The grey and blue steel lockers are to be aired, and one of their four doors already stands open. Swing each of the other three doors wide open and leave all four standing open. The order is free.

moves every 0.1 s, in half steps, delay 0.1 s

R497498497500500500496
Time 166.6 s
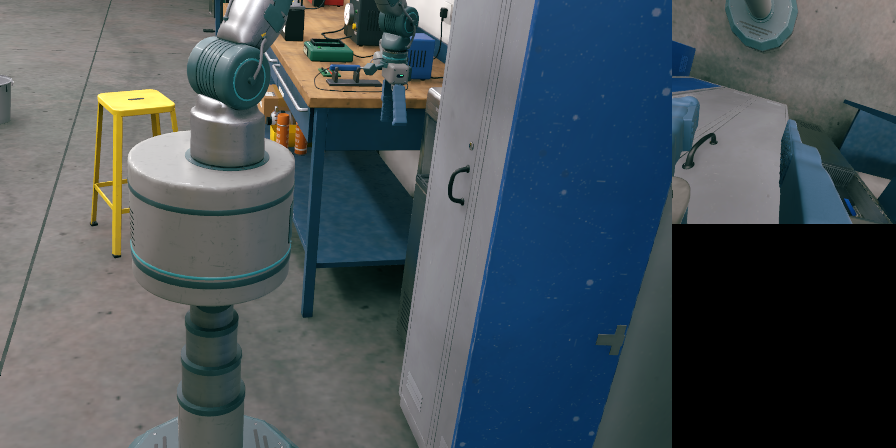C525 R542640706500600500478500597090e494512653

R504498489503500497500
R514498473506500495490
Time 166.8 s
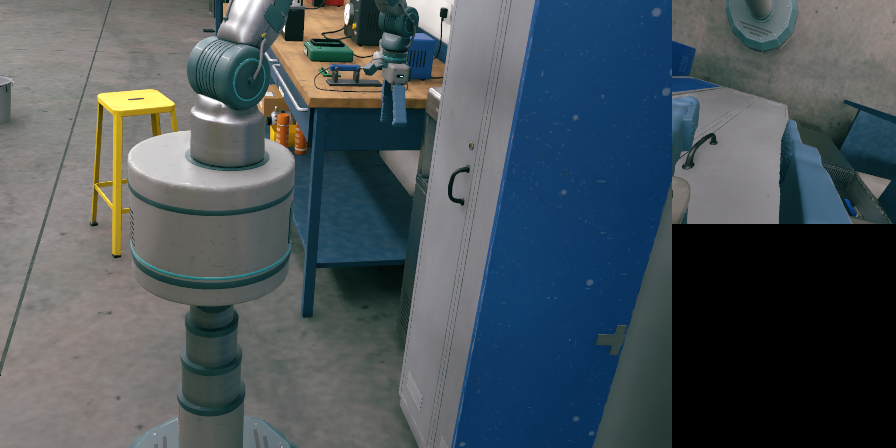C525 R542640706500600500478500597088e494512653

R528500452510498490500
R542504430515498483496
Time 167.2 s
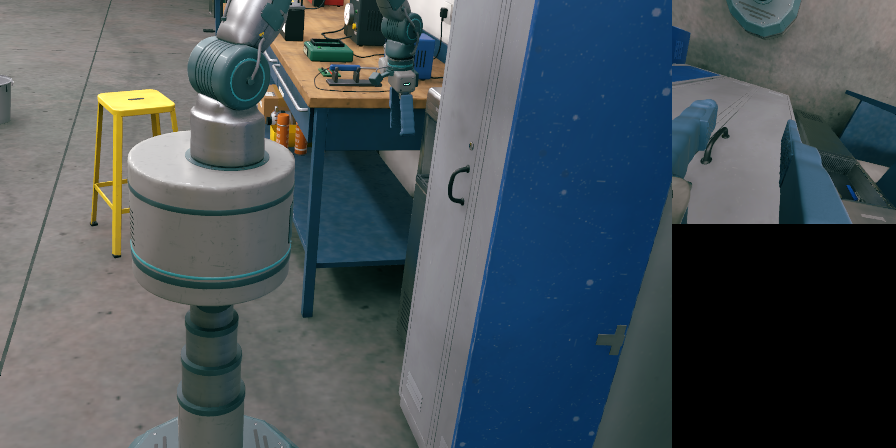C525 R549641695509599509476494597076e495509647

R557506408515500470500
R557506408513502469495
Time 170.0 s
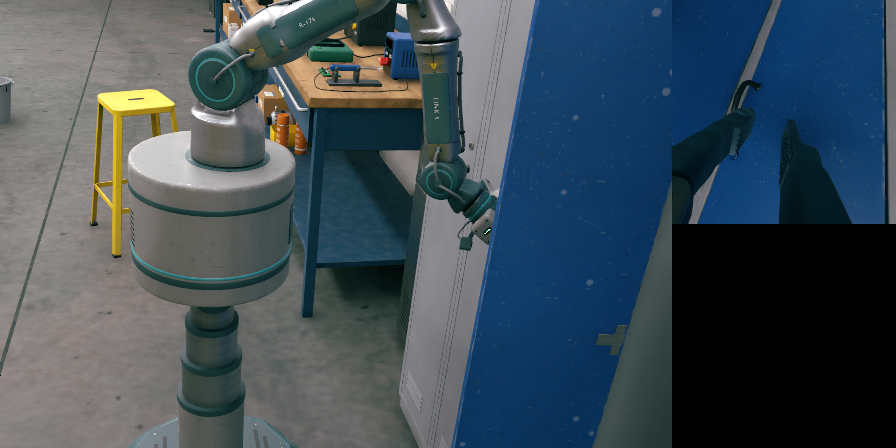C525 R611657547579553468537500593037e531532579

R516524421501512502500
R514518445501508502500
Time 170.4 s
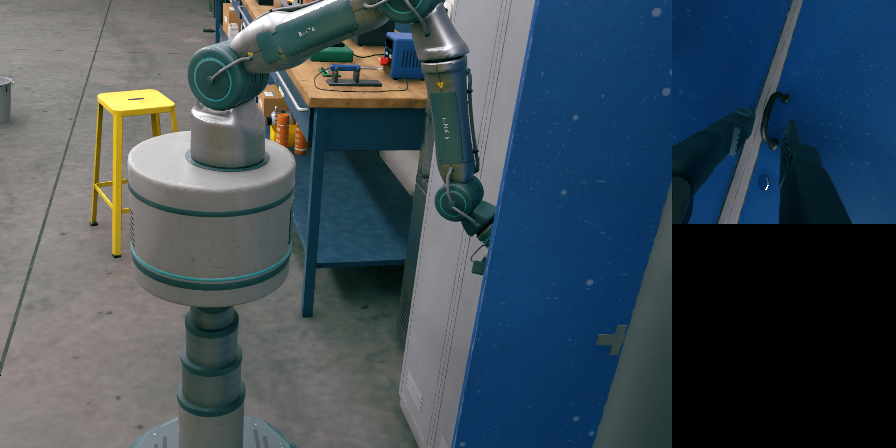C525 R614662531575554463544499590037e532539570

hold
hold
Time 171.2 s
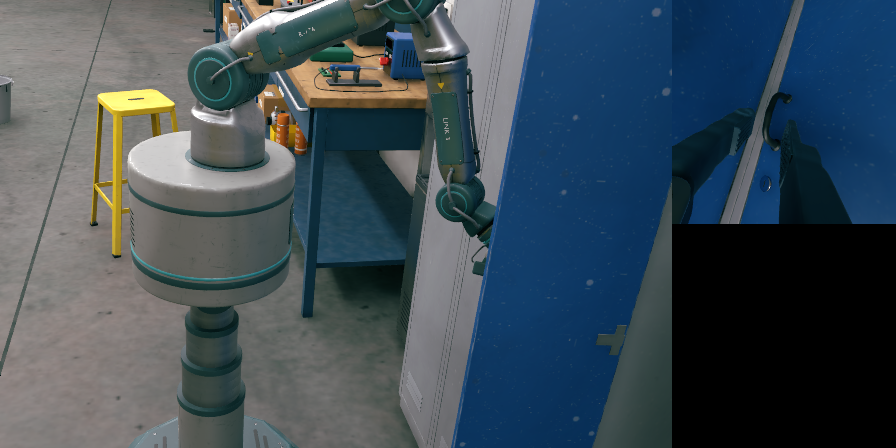C525 R614662531575554463545500589037e532539570

R510508490
R524518478
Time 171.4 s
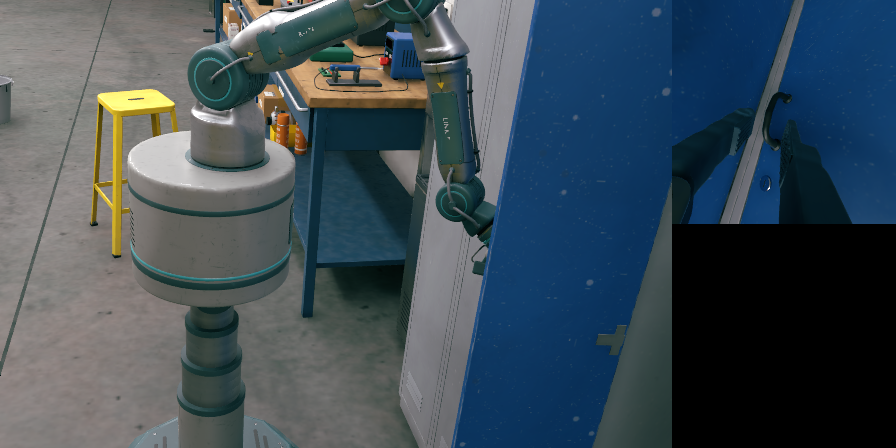C525 R614662531575554463545500589037e532539570

R532528469
R533526471499502498500
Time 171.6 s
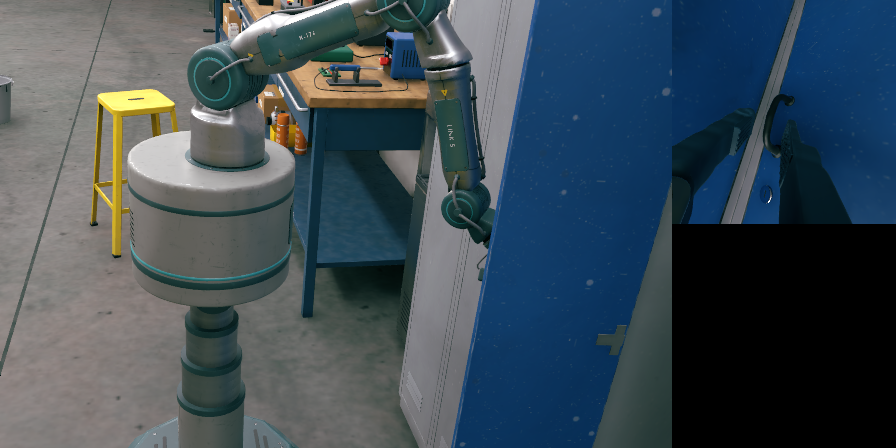C525 R618665528575554463545500589037e534542569

R523520474
R515512480500500500486
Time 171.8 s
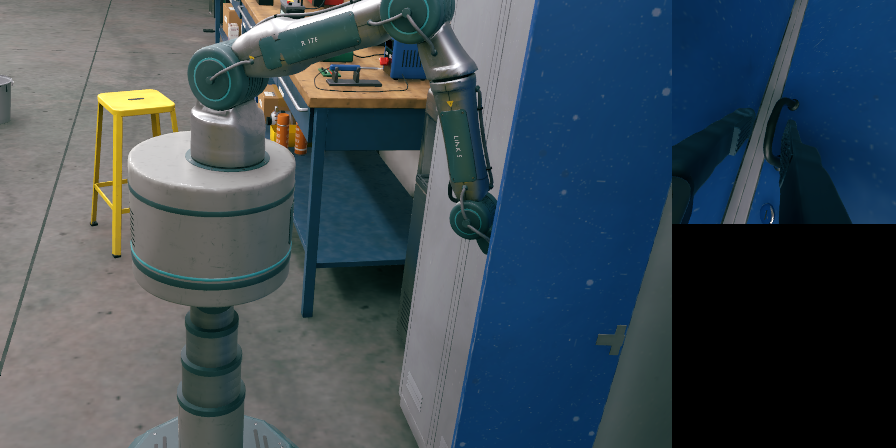C525 R621668525575554462545500589037e535546567

R507504487
R502502493500500500463
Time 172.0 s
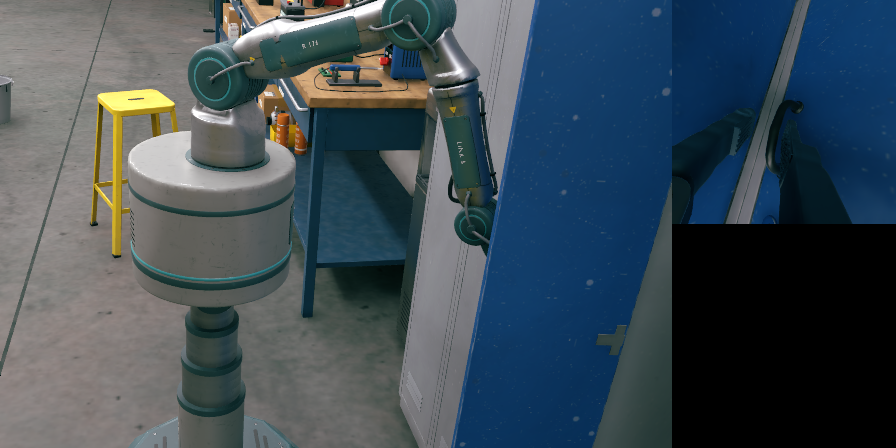C525 R623670523575554462545500589031e536549566

R500500497
hold
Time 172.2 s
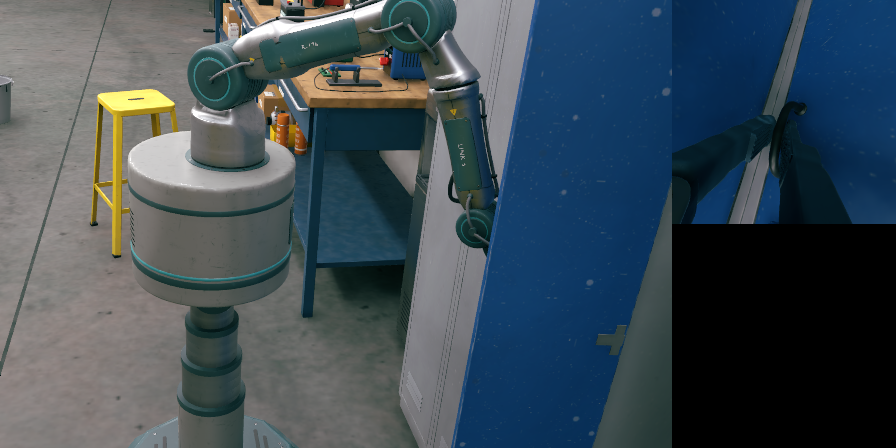C525 R623670522575554462546500589013e536550565

hold
R490498503
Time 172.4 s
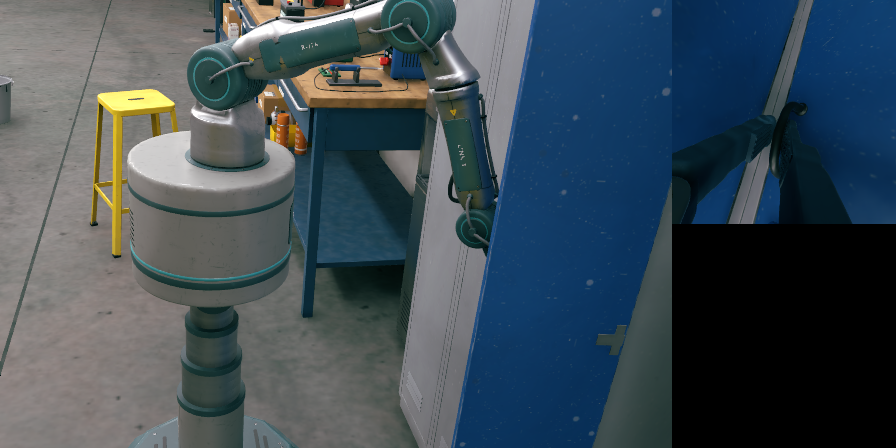C525 R623670521575554462545500589012e536550565

R476498502500502500500
R454498504501506502500
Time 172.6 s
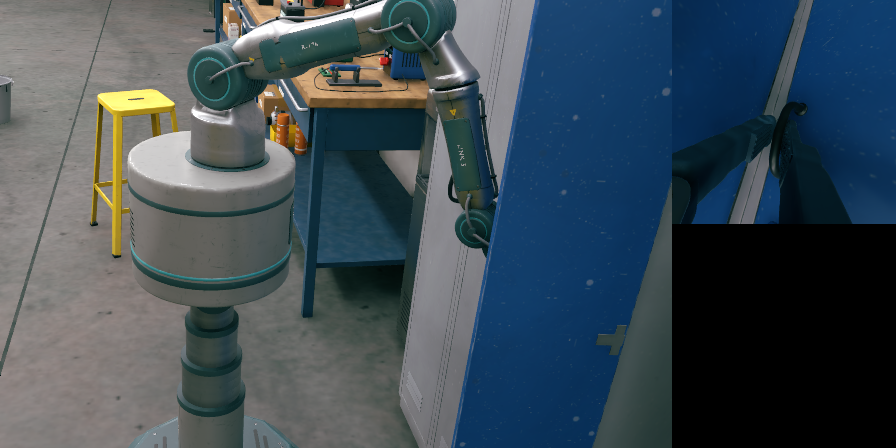C525 R622670521575554461546500589012e536550565

R433498506501508502500
R410498513503510503500
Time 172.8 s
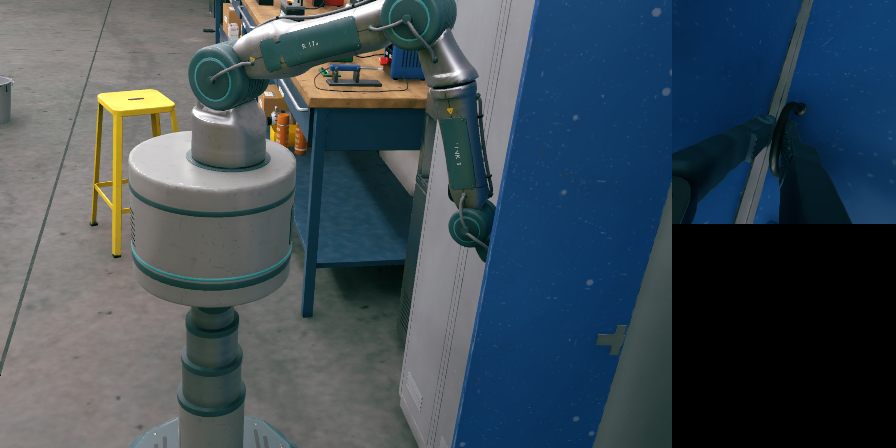C525 R618670521574554459548500588012e535548565

R401498521503510503500
R400498532503512503500
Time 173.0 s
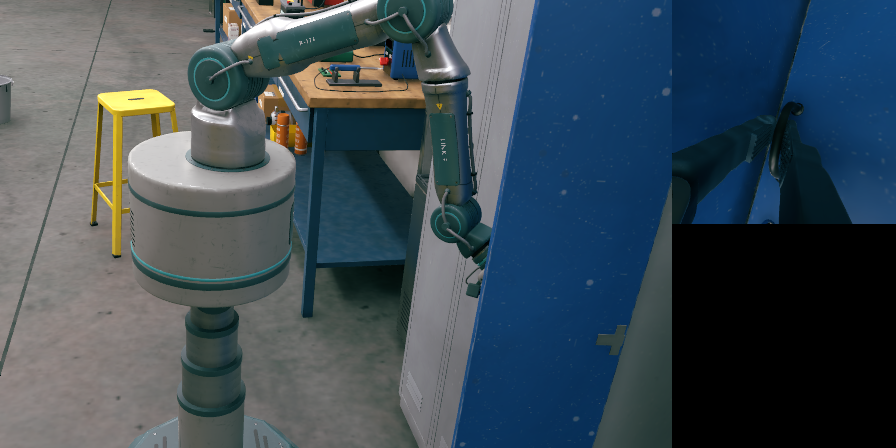C525 R608670522572555457551501586012e534545564

R402498541504512502500
R405498551505514503500
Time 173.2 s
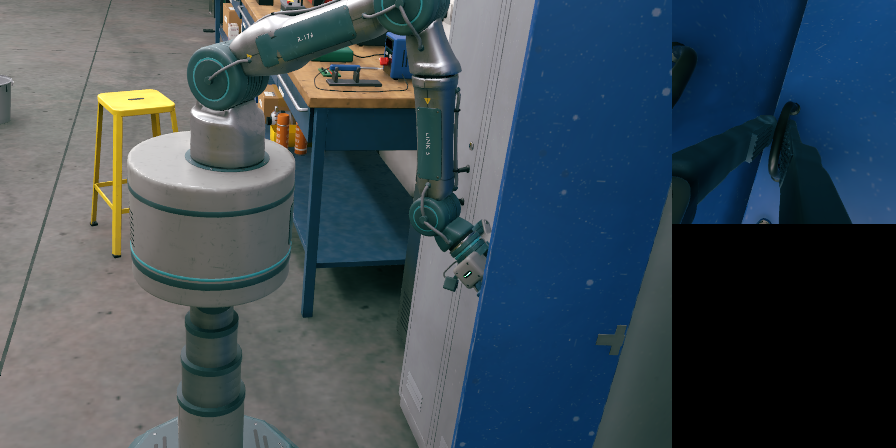C525 R597670525569556454555501584011e532543565

R410498560504514502500
R417498569504512502500
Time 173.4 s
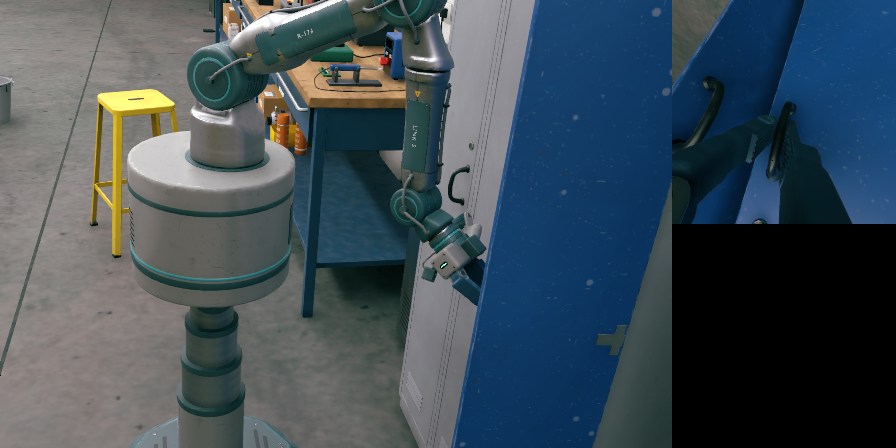C525 R587670531566557451559501580011e532540568

R424498577504512502500
R433498585504512502500
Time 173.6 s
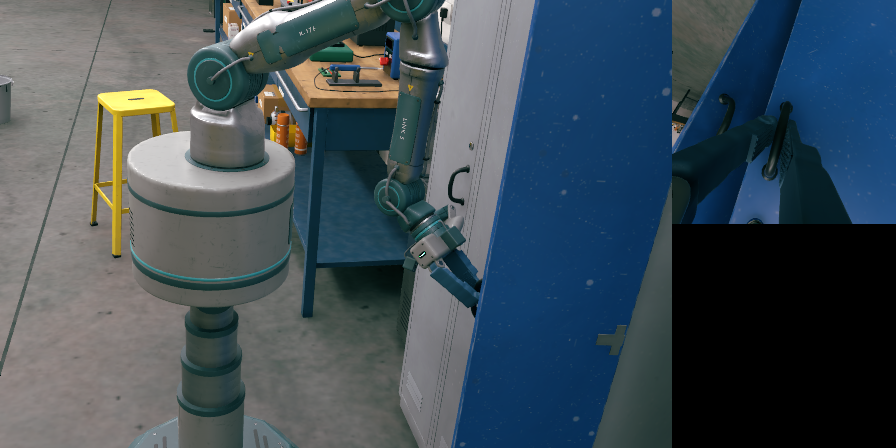C525 R578670538563558448563500578011e533539572

R440498592503512500500
R453498597503510500500
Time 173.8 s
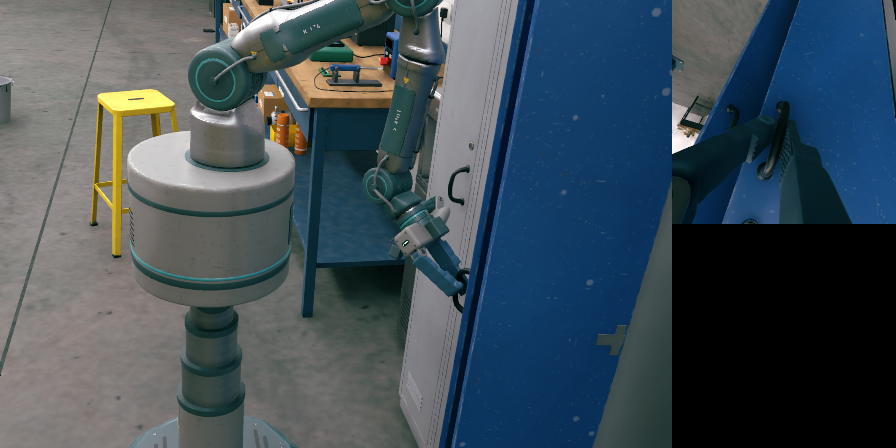C525 R573671544560559446566501575011e535538579

R462498600503510500500
R474498601503510500500
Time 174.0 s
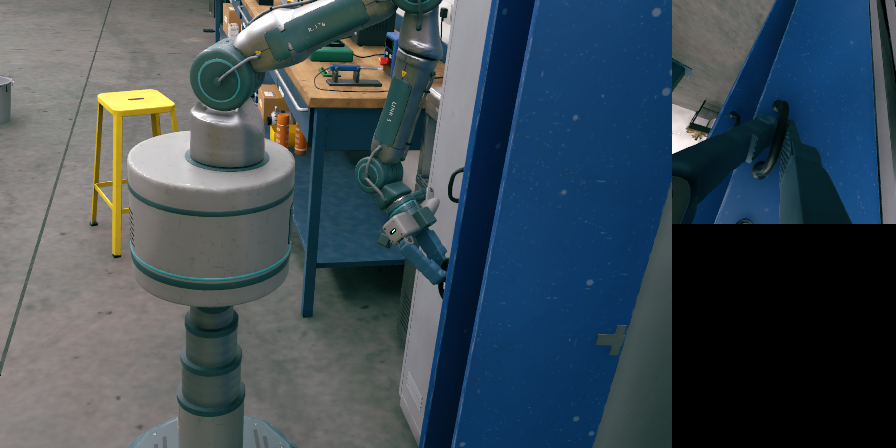C525 R566671556556560443570501571011e537538590

R484498601503510500500
R494498592504508499500
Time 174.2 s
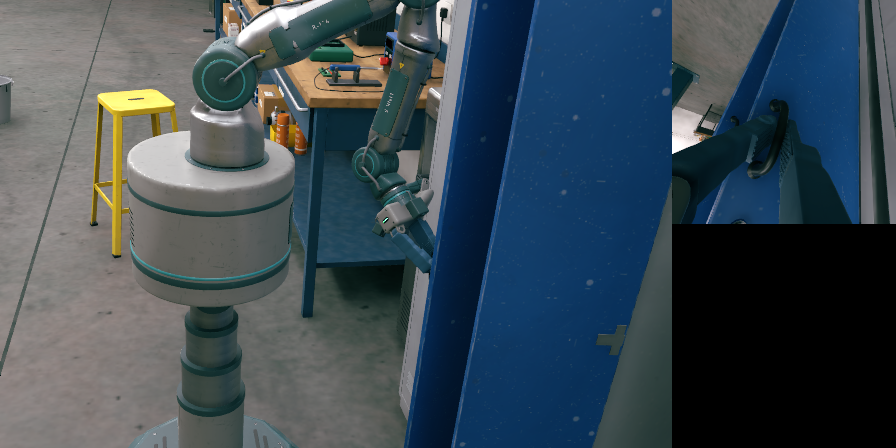C525 R563671567553561441574502567011e538537603

R503496577503506497500
R507496556503504497500
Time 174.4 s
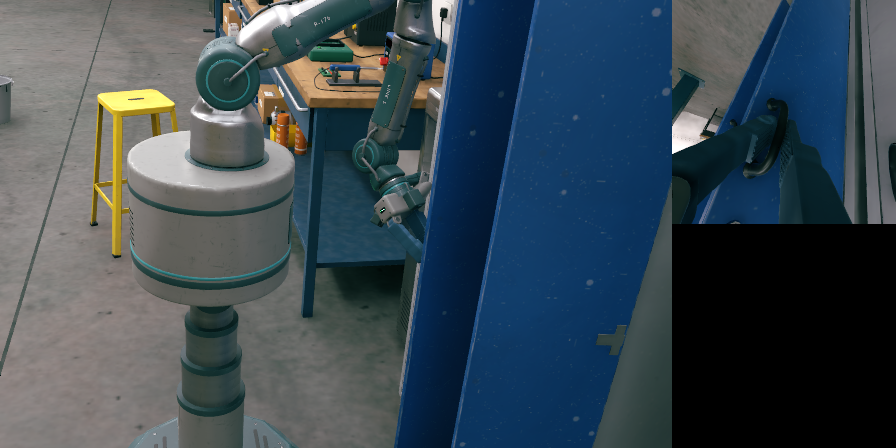C525 R562671576550562440576501565011e537536615

R509496539502502496510
R509496521
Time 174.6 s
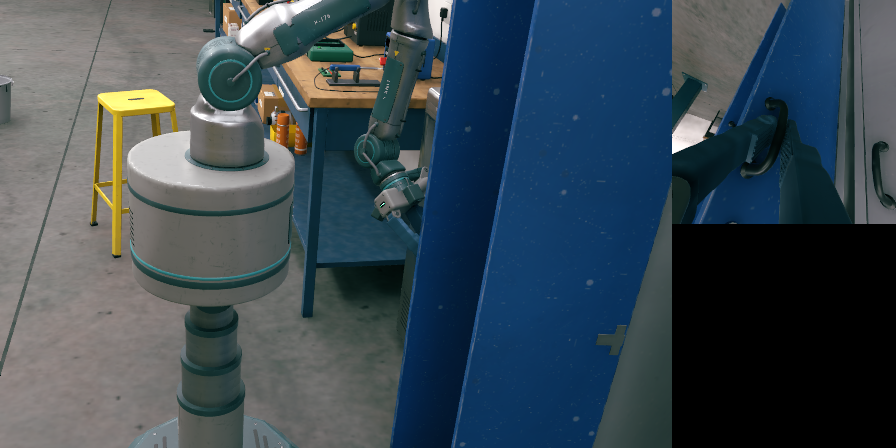C525 R562671581549562439578501563011e536536622

R506498511
hold
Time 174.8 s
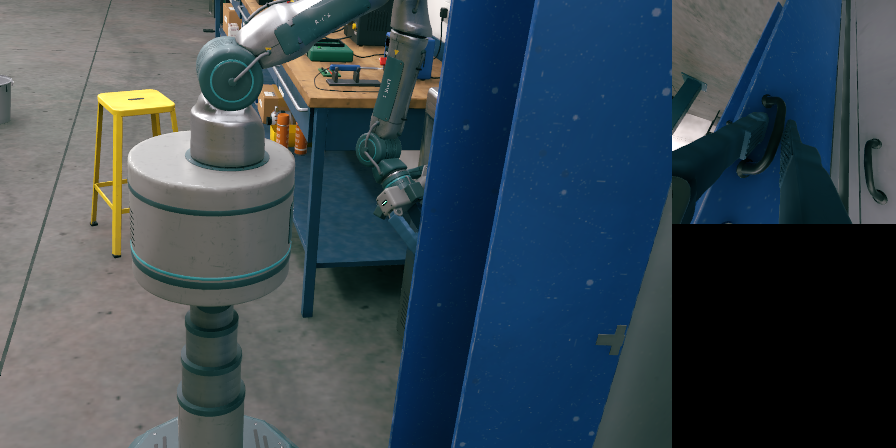C525 R563671583549562439578500563021e535536624

hold
hold
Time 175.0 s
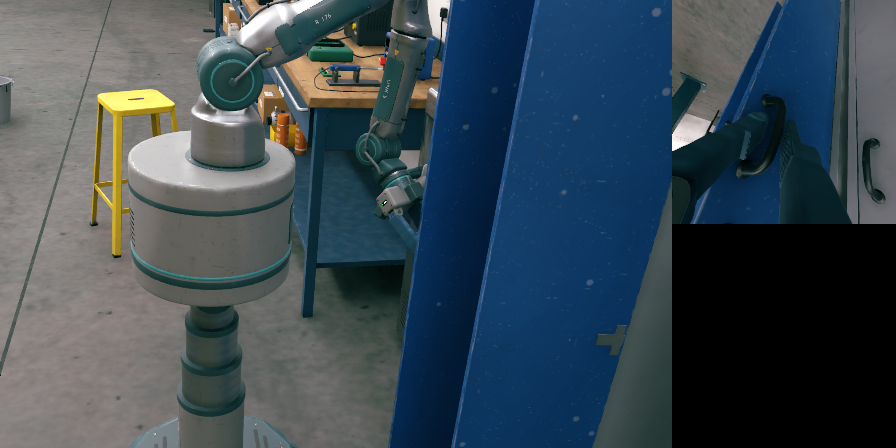C525 R563671583550562439577500563021e535536625

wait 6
R496498498
hold
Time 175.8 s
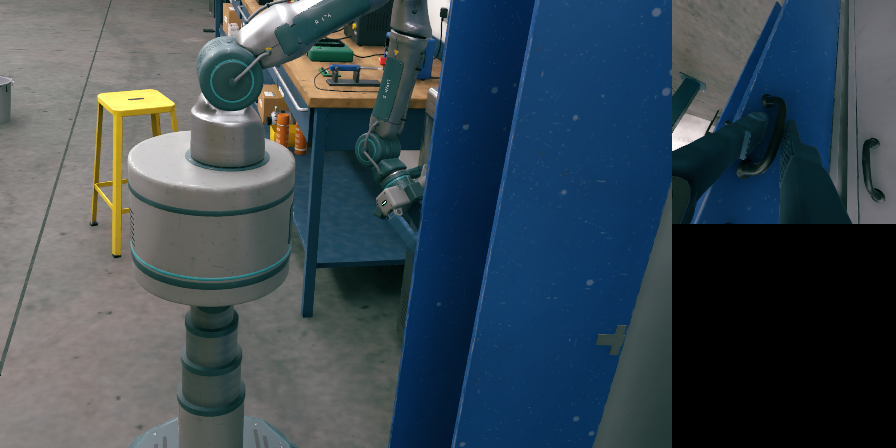C525 R563671583550562439577500563021e535536624

hold
hold
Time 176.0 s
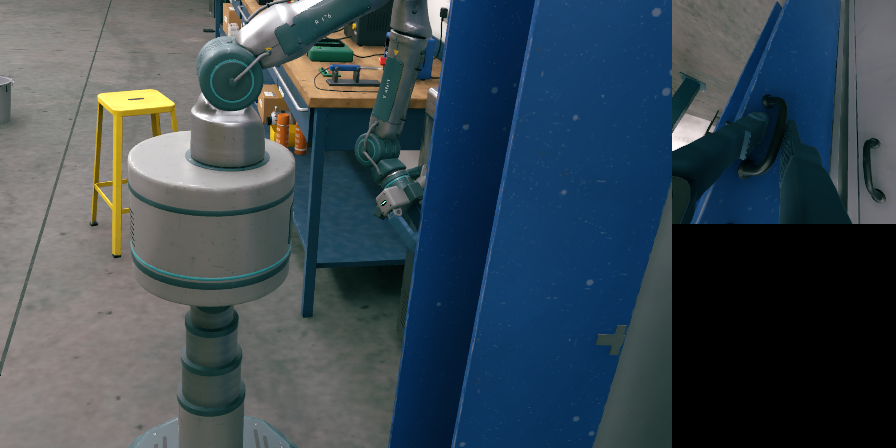C525 R563671583550562439577500563021e535536624

R491496518500500500505
R483496539500500500510
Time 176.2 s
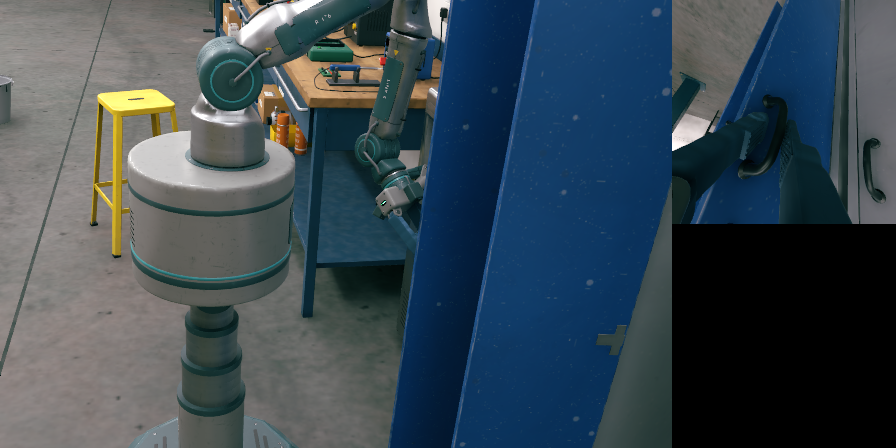C525 R563671583550562439577500563021e535536624

R469494564498496501500
R462492577498492501505
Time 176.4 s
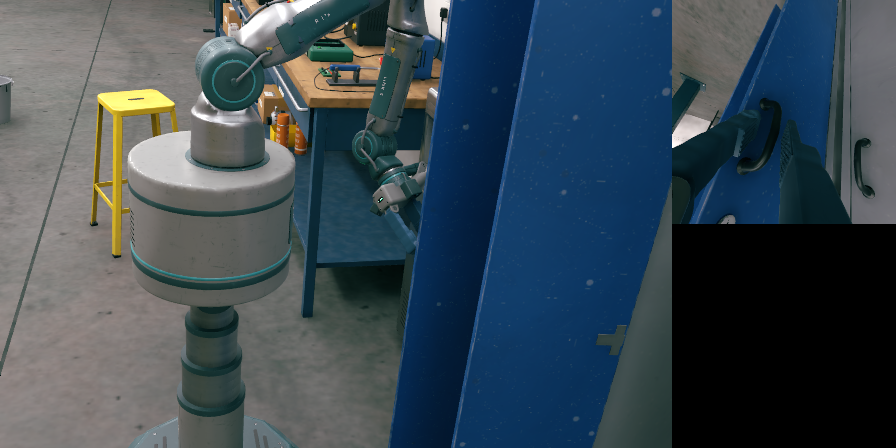C525 R561670589550562439577500564031e534536629

R470494578497482500500
R490498567499474498500
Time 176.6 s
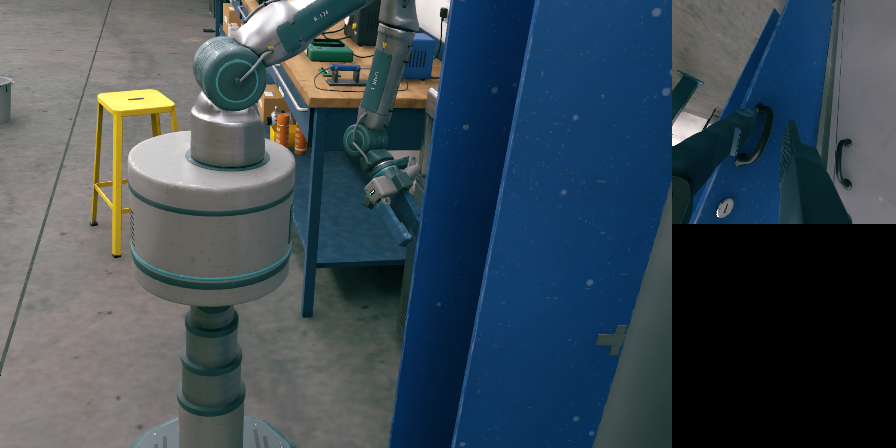C525 R557670597552562441575500567036e530536637

R529500549502468499500
R565498533502466499500
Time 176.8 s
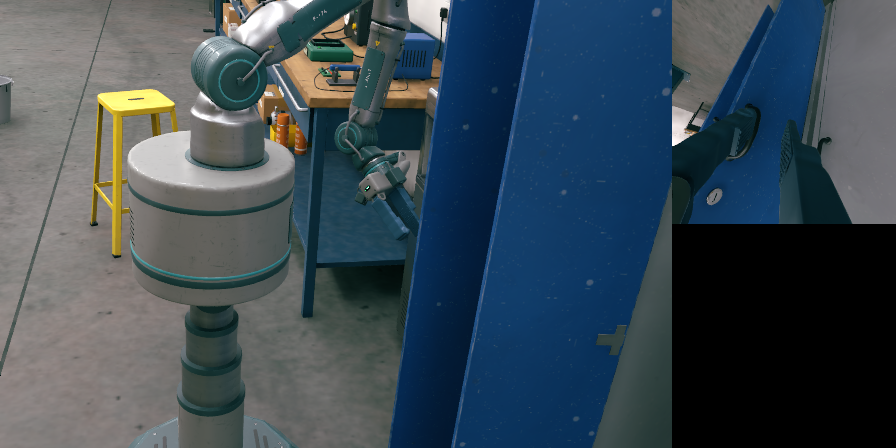C525 R557670604559561446567501574036e528536644

R588498519502464496500
R596496510502464496500
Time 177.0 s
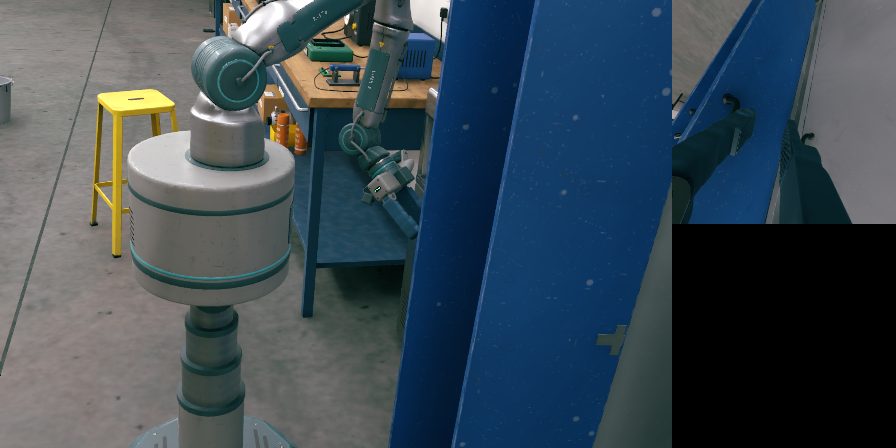C525 R565670607565561454557500582036e529536642

R598494503502464496500
R598492498500464497500
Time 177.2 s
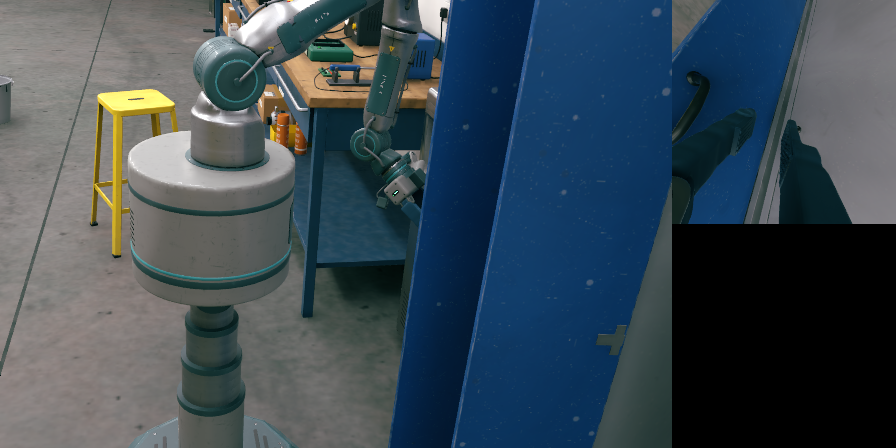C525 R575670608571560463546499589036e532536636

R598494490497466497500
R594496483497472497500
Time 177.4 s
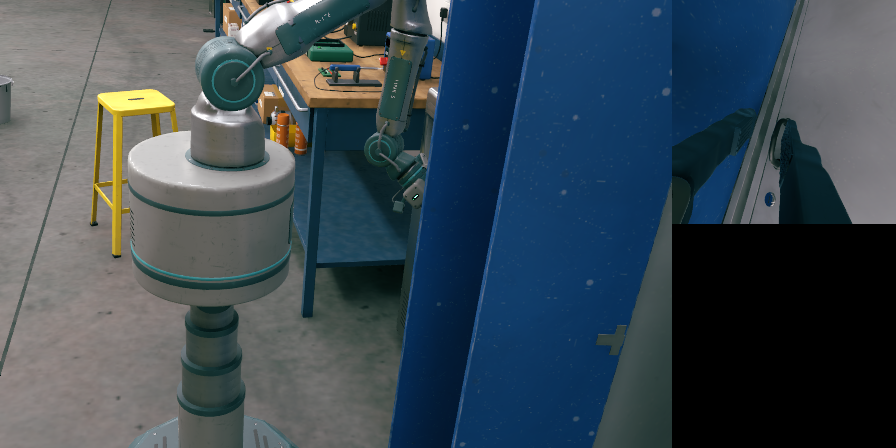C525 R586669608576559472535499594036e534536628

R581502476499484498500
R565506468
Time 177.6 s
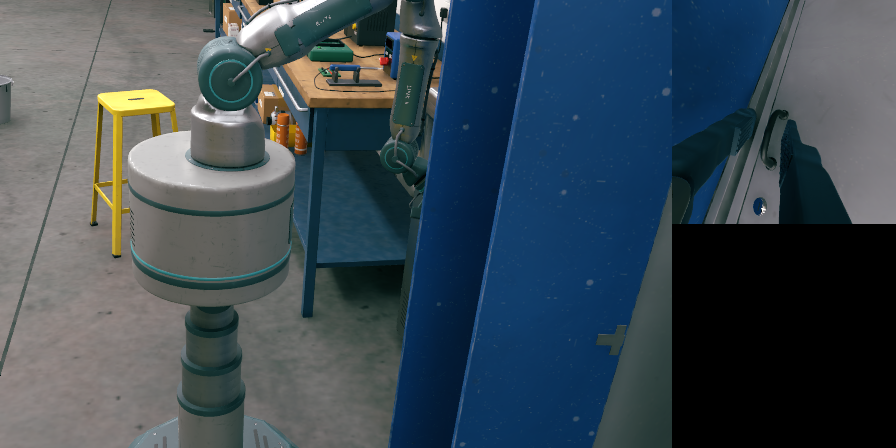C525 R596669606578558478527500596036e536537621

R543506473502498499500
R525502480502498499487
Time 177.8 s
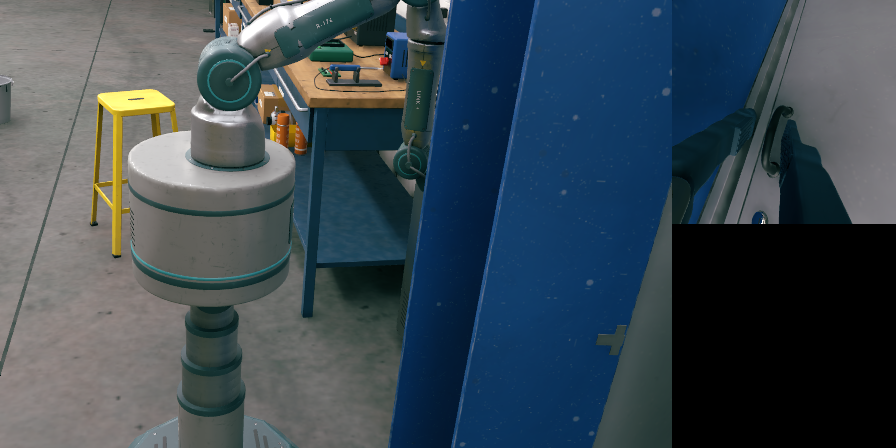C525 R602671603578558479526500597036e538538617

R511498488
R505498493500500500464
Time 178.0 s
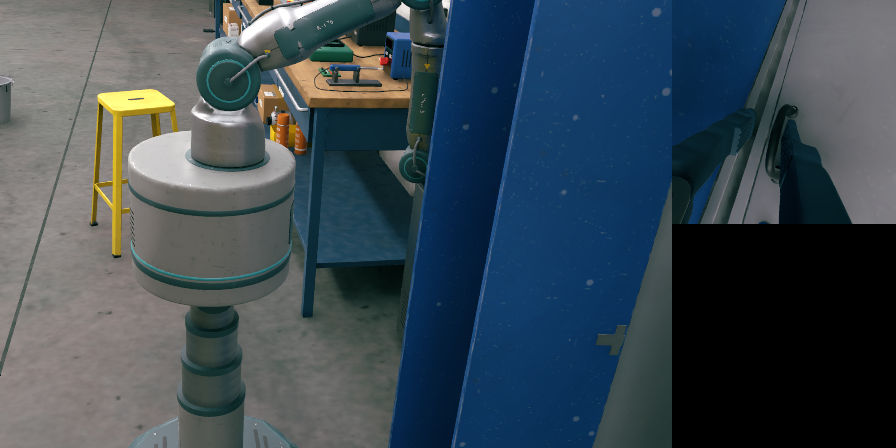C525 R604671601579558480525500597036e539539614

hold
R502498499
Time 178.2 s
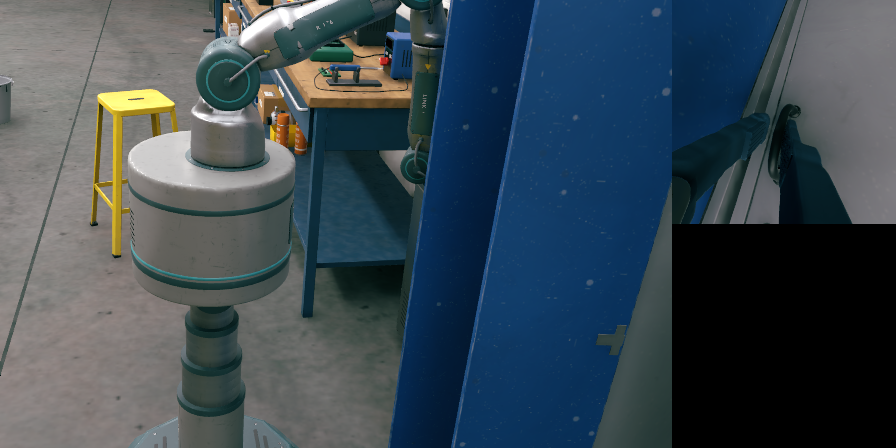C525 R604671601579558480525500597012e539539613

hold
hold
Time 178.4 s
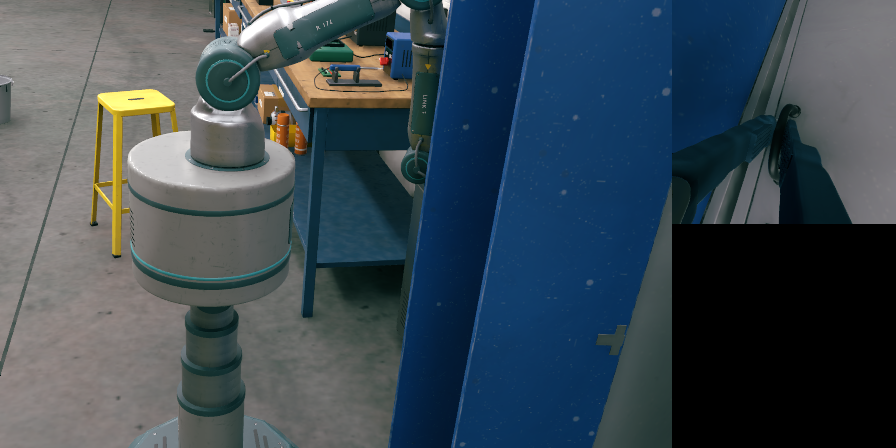C525 R604671601579558480525499597012e539539613

R489498499497502500500
R475498497497504500500
R453498499498508501500
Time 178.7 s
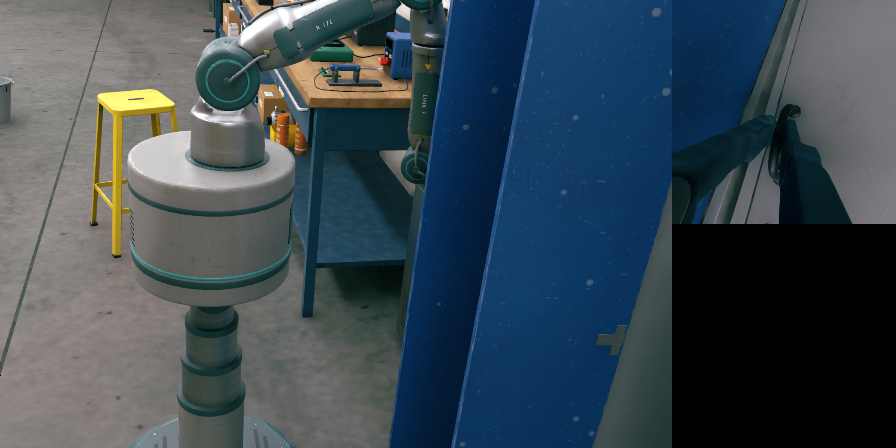C525 R604671601579558480525499597012e539539613

R433498500500510503500
R412500509500512503500
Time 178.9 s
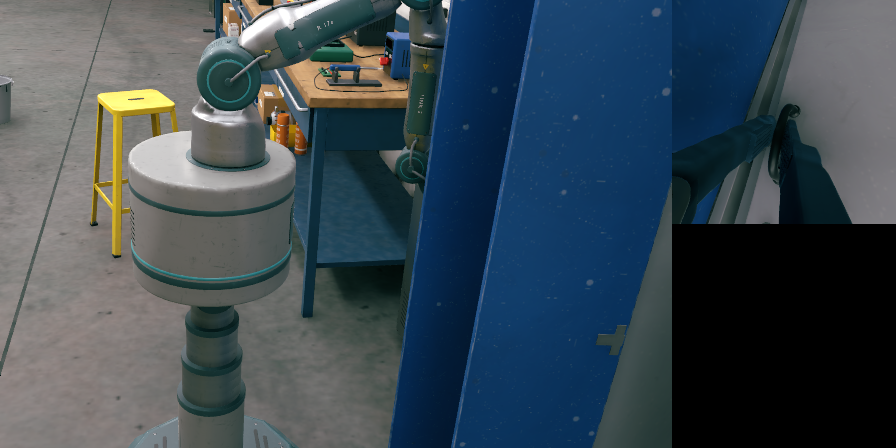C525 R600671601579558478528499596012e539539614

R401498518500514503500
R397498529500516503500
